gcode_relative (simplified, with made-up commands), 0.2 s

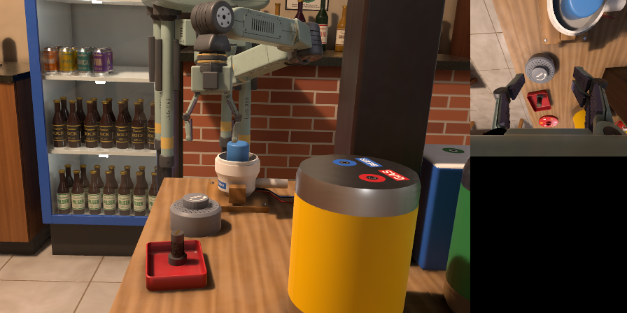R 751 -130 189, 12 -1 -99, 31 95 3, 85. Camera 1733 -359 427, -93 27 -27, 27 96 3

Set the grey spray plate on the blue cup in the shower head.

G91 G1 X13.1 Y-12.4 Z0.5 A-1.3 B2.6 C23.3 S85.3
